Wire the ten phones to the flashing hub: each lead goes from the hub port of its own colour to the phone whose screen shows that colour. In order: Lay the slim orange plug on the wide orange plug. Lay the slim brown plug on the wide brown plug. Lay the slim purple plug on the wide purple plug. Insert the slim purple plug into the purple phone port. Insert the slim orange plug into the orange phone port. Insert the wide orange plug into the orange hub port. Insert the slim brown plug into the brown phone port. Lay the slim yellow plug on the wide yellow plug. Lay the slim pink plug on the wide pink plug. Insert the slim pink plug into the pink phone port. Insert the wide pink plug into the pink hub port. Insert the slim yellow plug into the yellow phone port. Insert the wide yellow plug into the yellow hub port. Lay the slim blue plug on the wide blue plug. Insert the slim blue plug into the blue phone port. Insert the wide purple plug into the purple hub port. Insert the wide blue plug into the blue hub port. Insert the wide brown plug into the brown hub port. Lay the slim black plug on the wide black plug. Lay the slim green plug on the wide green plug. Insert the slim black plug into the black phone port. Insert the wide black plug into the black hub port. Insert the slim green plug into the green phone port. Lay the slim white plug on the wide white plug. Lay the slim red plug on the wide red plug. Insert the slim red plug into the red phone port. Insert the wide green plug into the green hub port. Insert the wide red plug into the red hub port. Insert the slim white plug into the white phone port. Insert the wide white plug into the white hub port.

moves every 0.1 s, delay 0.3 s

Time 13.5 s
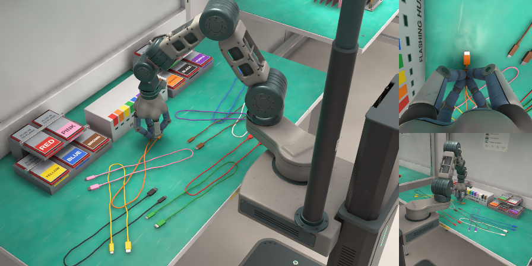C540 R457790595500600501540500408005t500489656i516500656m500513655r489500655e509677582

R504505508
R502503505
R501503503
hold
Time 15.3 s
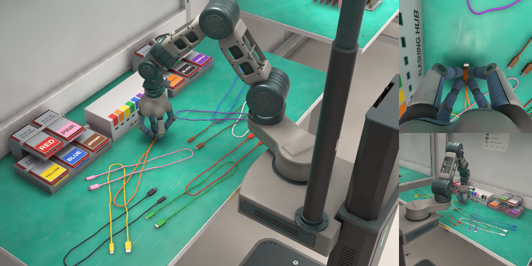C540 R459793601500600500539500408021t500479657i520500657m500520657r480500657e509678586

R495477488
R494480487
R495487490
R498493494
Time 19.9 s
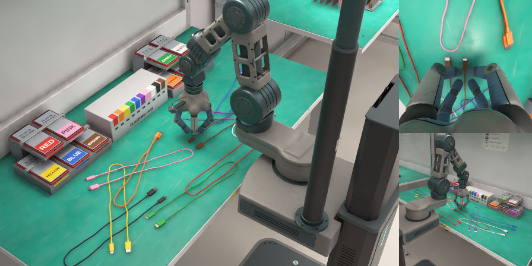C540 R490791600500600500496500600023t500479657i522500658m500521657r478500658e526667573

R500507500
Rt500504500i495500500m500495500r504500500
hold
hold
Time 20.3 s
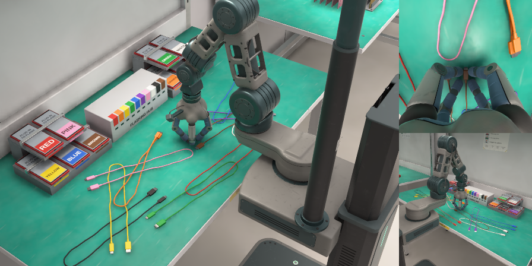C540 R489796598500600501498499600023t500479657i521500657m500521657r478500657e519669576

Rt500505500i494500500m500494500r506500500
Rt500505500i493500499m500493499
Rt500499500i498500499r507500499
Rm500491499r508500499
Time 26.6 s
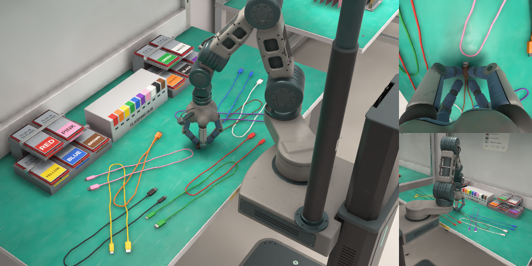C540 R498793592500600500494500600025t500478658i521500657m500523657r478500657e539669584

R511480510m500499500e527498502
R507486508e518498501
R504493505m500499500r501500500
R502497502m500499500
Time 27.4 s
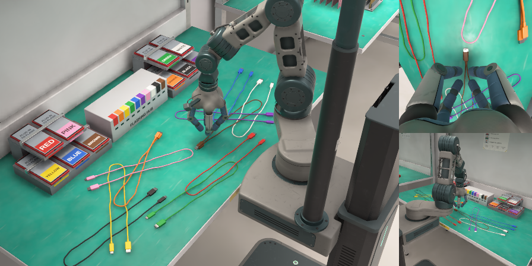C540 R502783597499600500493500600025t500478658i522500658m500522658r478500657e552668584

hold
R506500504500492500500
R513501508500482500500
R520501512500472500500
R525501515500464500500
R528500517500460499500e524502503
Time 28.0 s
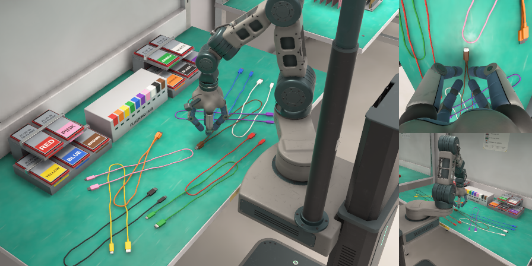C540 R503783597500600500488500599025t500478658i522500658m500522658r478500657e553668584

R530500517500458499500
R530501517500458500500
R528501517500458500500
R529501517500458500500
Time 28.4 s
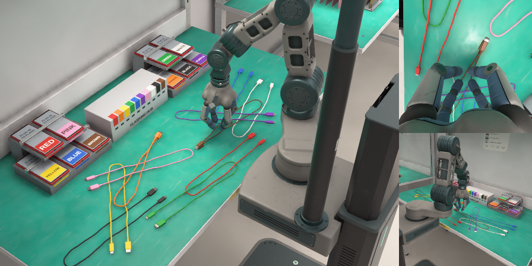C540 R512784603500600500443500582025t500478658i522500658m500522658r478500657e561668586

R530501517500457500500
R529501517501457500500
R529501517501457500500e518502499
R530501517500458499500e517503500
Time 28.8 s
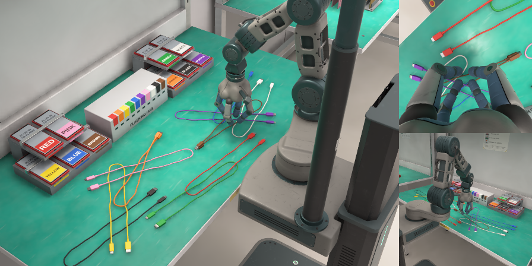C540 R525784611500600500406500534025t500478658i522500658m500522658r478500657e570668586

R529501517500459499500
R522501514501466500500
R517500510501475500500
R511500506500484500500
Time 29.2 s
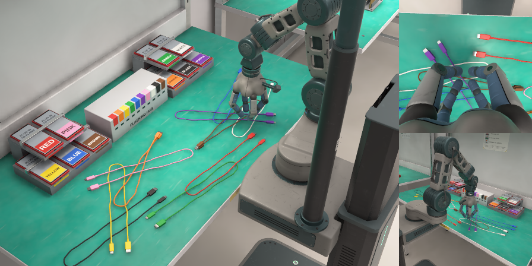C540 R538784618500600500404500472025t500478658i522500658m500522658r478500657e577668586

R506500504500491500500
R502500502
R501500500500499499500
hold
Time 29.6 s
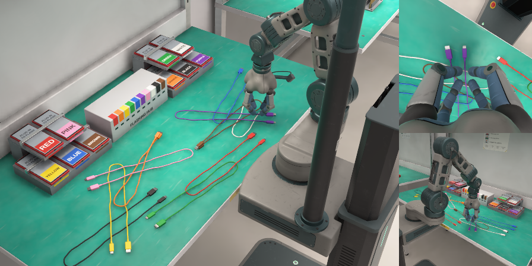C540 R546785623500600500422500437025t500478658i522500658m500522658r478500657e581668586

hold
hold
R508504499
R517510498501501501500
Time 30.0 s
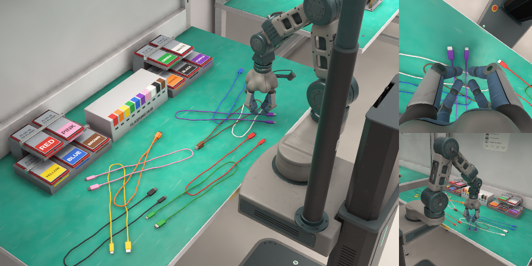C540 R546785624500600500425500434025t500478658i522500658m500522658r478500657e581669586

R523516497501502501500
R523519497500503500500e507506503
R515519498e504509505
R507516499
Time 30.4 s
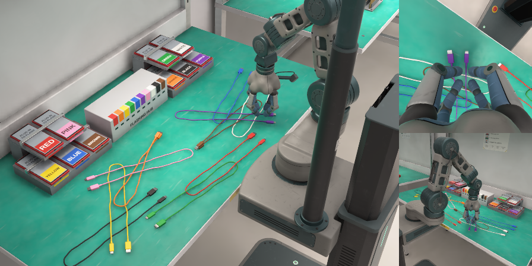C540 R548786623500600500424500435025t500478658i522500658m500522658r478500657e582669586

R501511500
R500507500
R500503500
Rt500505500m500495500r505500500
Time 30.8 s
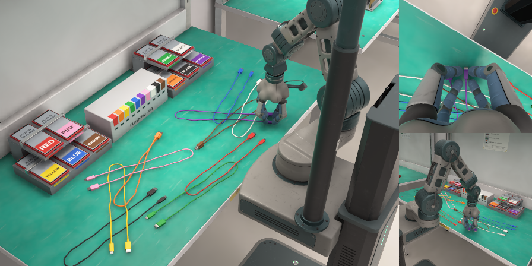C540 R556794622500600500422500437025t500478658i522500658m500522658r479500657e583672588

hold
Rt500506500m500494500r505500500
Rt500507499m500493499r505500500
Rt500507499m500498499r503500500
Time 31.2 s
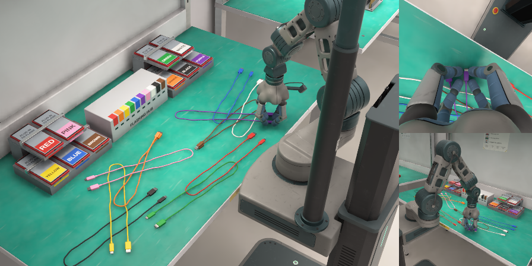C540 R556796623500600500422500437024t500478658i521500658m500522658r479500657e582672589

Rt500503499i497500499m500495498r503500499
Rt500504497i491500496m500489495r509500495
Rm500488495
Ri493500497r507500496
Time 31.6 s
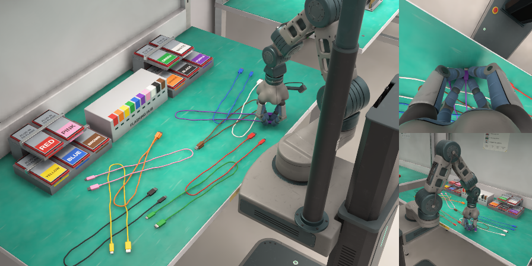C540 R556795622499600500423500437015t500485658i522500658m500519658r484500658e582672589

R501503500i496500499
Rt500503499i495500498m500491496
hold
hold
R495493509500498500500
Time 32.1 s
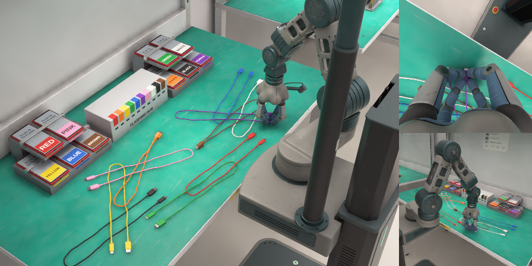C540 R556796622499600500423500437012t500487656i518500656m500518657r487500656e582672589

R489484518500496500500
R485485523500495500500t500502499
R485491521500495499500t500503499i495500498m500495498r505500498
R489496516500497499500t500504498i493500497m500494497r506500497
R493498510500498500500t500505497i492500496m500492496r507500496
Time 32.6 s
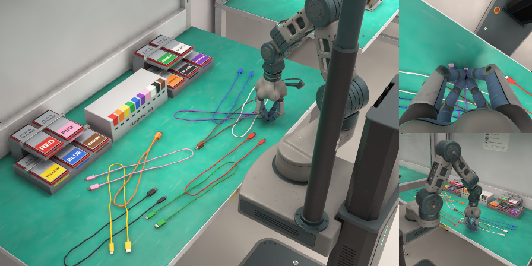C540 R554793626499600500424499435006t500488656i517500656m500513655r489500655e582672589

R497499505i491500496m500491496r508500496
Rt500506497i490500495m500490495r510500495
R499500501t500507496i489500494m500489494r511500494
Rt500508496i487500493m500488493r512500493
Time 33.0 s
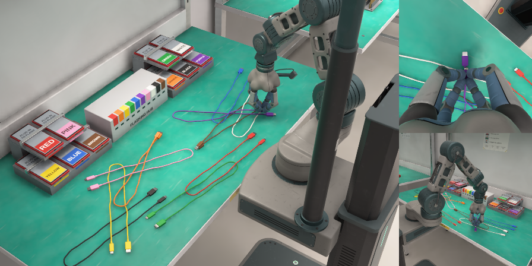C540 R549790633500600500428500431005t500488656i516500656m500513655r489500655e579673593

Ri486500493m500487493r513500493
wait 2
R507504499
R513507499
R515508499
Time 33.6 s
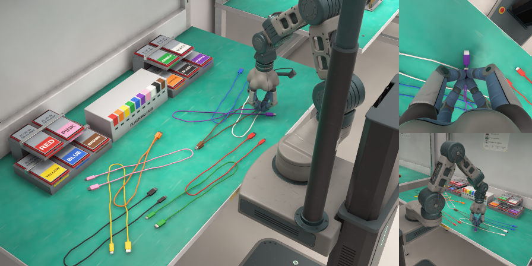C540 R549790634500600500428500431005t500488656i517500656m500512656r489500655e579673594

R514507498
R509506499
R505504500
R504504500
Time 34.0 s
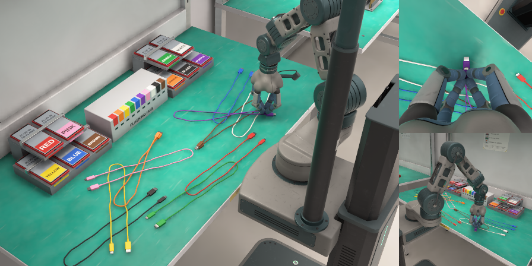C540 R553792633500600500428500431005t500488656i516500656m500512656r489500655e580673594

R503504499500500499500
hold
hold
R500500500500500500500
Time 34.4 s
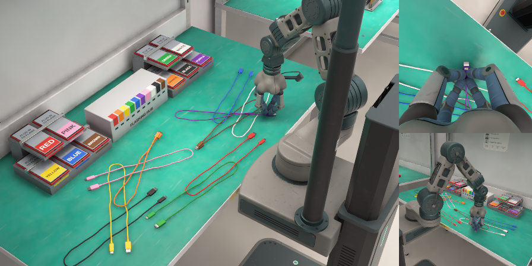C540 R555793633499600500428499430005t500488656i517500656m500512656r489500655e581673594

hold
hold
hold
Rt500508495i486500492m500487492r513500492
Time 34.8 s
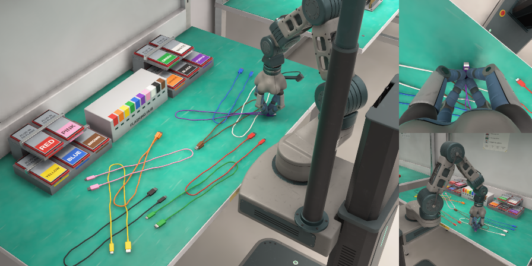C540 R555793633499600500428500430005t500488656i517500656m500512656r489500655e581673594

Rt500506497i488500494m500490494r510500494
Rt500499499i496500498m500499498r501500498
Rt500492501i503500501m500507501r492500501
Rt500490502i505500501m500509502r490500502
Ri506500502r491500503
Rt500496501i505500501m500506501r494500501
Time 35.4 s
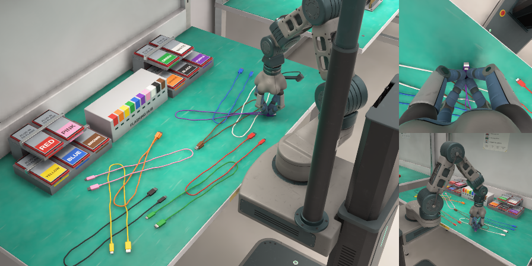C540 R555793633499600500428500430005t500488656i517500656m500512656r489500655e581673594

R498494500t500486501i514500501m500515501r485500501
R495485500t500475500i525500500m500525500r475500500
R490479500t500467500i534500500m500534500r466500500
R486478500t500464500i538500500m500538500r462500500
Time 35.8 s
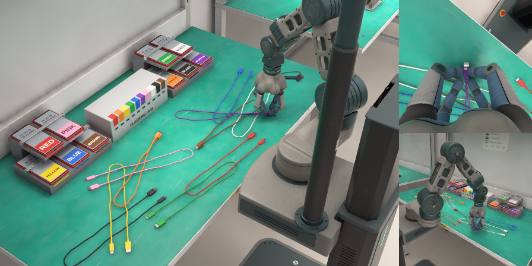C540 R555793633499600500428500430022t500479657i521500657m500520657r480500657e581673594

R487483500t500464500i539500500m500539500r461500500
R491489500t500464499i534500500m500534500r466500500
R495495500i526500499m500526499r473500499
R498498501
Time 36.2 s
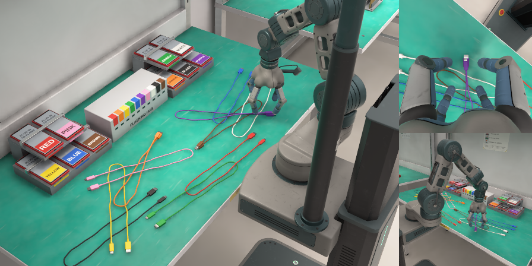C540 R551785633499600501428500430093t500443658i555500658m500555658r445500658e582671590

R499499501m500507499r493500499
hold
hold
hold
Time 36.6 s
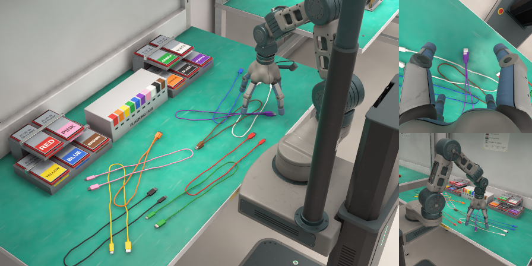C540 R549782633500600500428500430160t500408658i590500658m500589658r410500658e582670589

Ri503500499r497500499
Ri512500494r488500494
Ri522500488r481500489
Ri517500490r483500490
Ri516500489r482500488
Ri511500491r486500489
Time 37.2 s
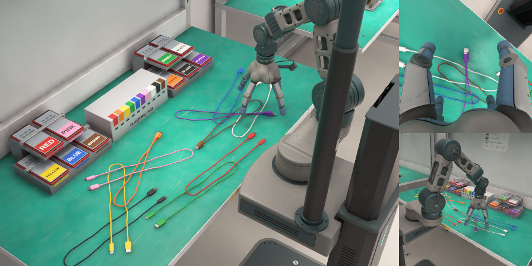C540 R549782633499600500428500430160t500406657i600500655m500594657r400500655e582670589

Ri510500492
hold
Rt500502500m500497500
R500500500500501499500t500512500m500488500
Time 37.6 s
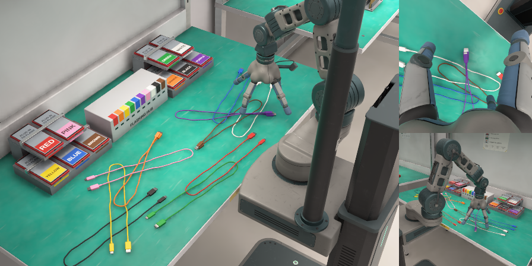C540 R549782633499600500428500430160t500406657i618500643m500594657r381500642e582670589

R501499500500504500500t500512500m500488500
R501499500500506500500t500511500m500489500
R502498500500507500500t500511500m500489500
R501498500500507500500t500511500m500489500
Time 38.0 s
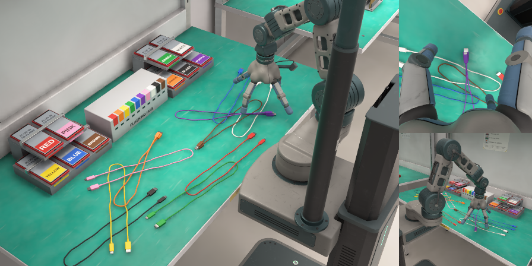C540 R549782633500600500427500431153t500414658i624500638m500586658r376500639e582670589

R501498499500508500500t500511500m500489500
R501498499501510500500t500511500m500489500
R501498500501511501500t500511500m500489500
R502498500501512501500t500511500m500489500
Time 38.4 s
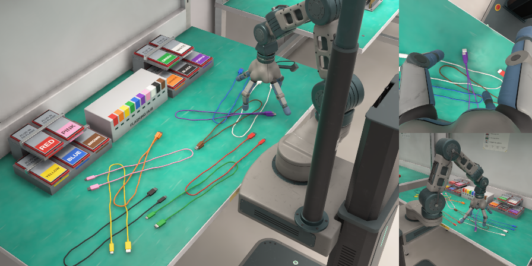C540 R549782633500600500421500438128t500427658i624500638m500575658r376500639e582670589

R503497500500513500500t500511500m500489500
R502497500500514500500t500512500m500489500
R501497500501514500500t500512500m500488500
R502497500501514500500t500513500m500488500
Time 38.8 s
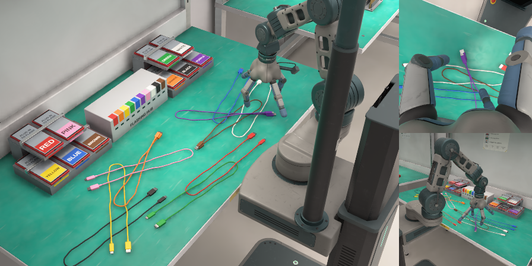C540 R550781633499600502411500454098t500443658i624500638m500560658r376500639e583669587

R502497500501514501500t500513500m500487500
R502498500501514501500t500513500m500487500
R502498500501514500500t500513499m500487499
R502498500501514500500t500513499m500487499
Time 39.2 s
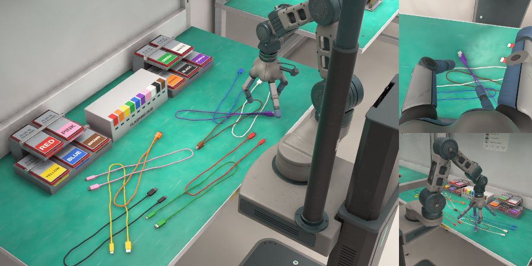C540 R551779633499600503404500474069t500458658i624500638m500546658r376500639e584669586

R502498500501514500500t500506500m500487500
R502499500501515500500t500504500m500489500
R502500500500515500500m500498499
R502500500500514500500t500501500m500499500
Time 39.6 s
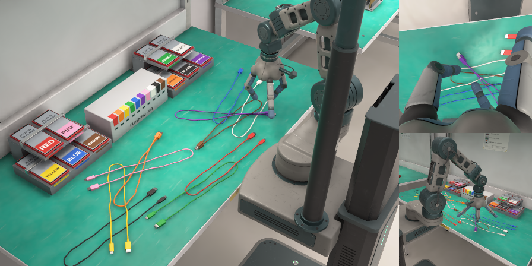C540 R552778633499600505400500494036t500475657i624500638m500531657r376500639e585668585

R502500500501514500500t500503499m500495498
R502500500501514499500t500507497i497500503m500487495r503500502
R502499500501514499500t500511495i493500506m500482492r506500505
R502499500501514500500t500498501i501500499m500503501r499500499
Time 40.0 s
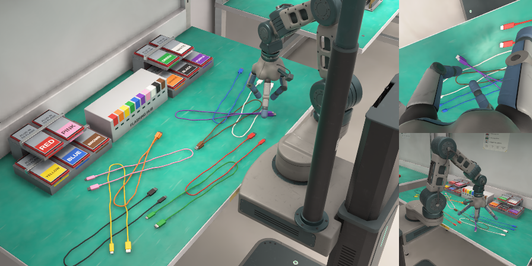C540 R553778633501600506401500516028t500477657i624500638m500525657r376500639e585668584

R502500499501514500500t500499501i501500499m500501501r499500499
R502501500501514500500t500494503i504500496m500510505r496500497
R502500500500514499500i502500498
R502500500500514499500
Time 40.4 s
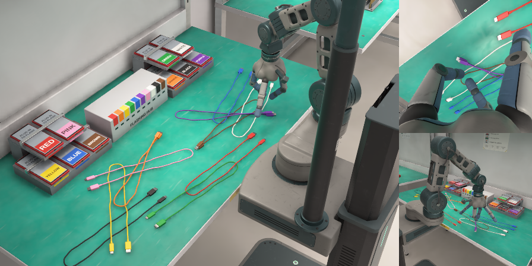C540 R554778633502600507407500537013t500482655i621500641m500515654r379500640e585668583

R501500500501514500500m500502501
R502500500501514500500
R502500500501514499500
R502500500500514499500
